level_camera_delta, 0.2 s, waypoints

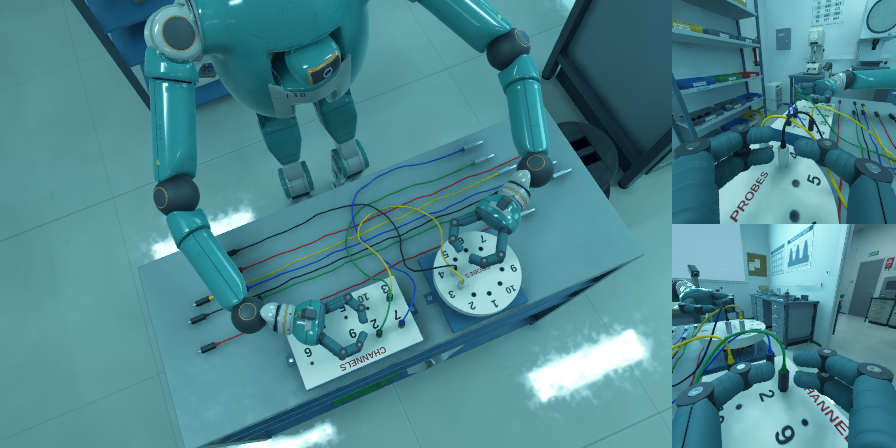R -10 1012 179, 99 11 -10, -10 -7 -99, 17, tips 0 -17 129, 12 17 130, -12 17 130. L 185 987 315, -66 14 -74, -73 6 68, 18, tips 0 18 129, 12 -17 130, -12 -17 130. Base. Camera 1121, -7 93 37, 100 7 0

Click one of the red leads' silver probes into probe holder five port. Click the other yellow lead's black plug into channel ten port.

R466490508498497513500t500499501i500500500m500501500 L520491527507503490499t500500500i500499500m500499500 B500500500
